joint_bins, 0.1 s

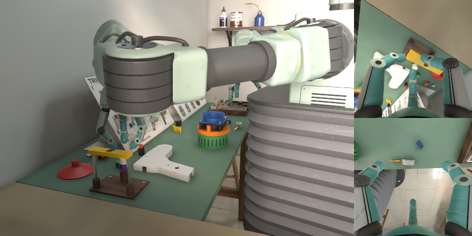R joints 107 64 -108 123 -117 100 -44, 398 -312 130, 1 0 -100, -31 -95 0, 131, tips 0 -73 146, 63 37 147, -64 36 147. L joints 81 68 -72 113 -133 124 74, 424 376 145, 0 0 -100, 28 96 0, 37, tips 0 27 145, 23 -13 145, -23 -13 145. Torso joints 278. Base. Camera -61 838 385, 55 -79 -27, -82 -57 -3

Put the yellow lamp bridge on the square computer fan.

128 128 128 128 128 128 128 235 128 128 128 128 128 128 128 128 128 124 129 129 129 128 124 131 52 128 129 128 129 128 129 127 128 129 128 128 128 128
